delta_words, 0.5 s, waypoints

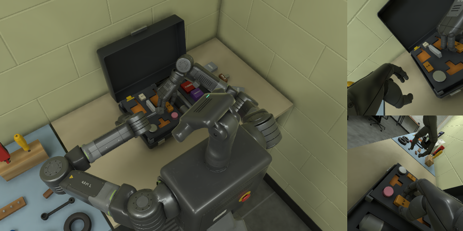R -24 1179 872, 1 100 0, -79 0 -61, 21, tips 15 28 124, 23 64 125, 7 64 125, -10 43 56, -22 42 51. L -170 1117 696, 0 100 0, 59 0 -81, 38, tips 15 -20 124, 24 -73 125, 7 -73 125, -10 -40 65, -21 -39 60. Base. Camera 1268, 0 82 57, 100 0 0

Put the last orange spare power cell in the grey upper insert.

R right 1 down 3 tipaway 0 close 15t502520493i499490497m499489496r500500500l501499501 L tipaway 0 close 1t500500500i500500500m500501500r500500500l501500500 B500500500
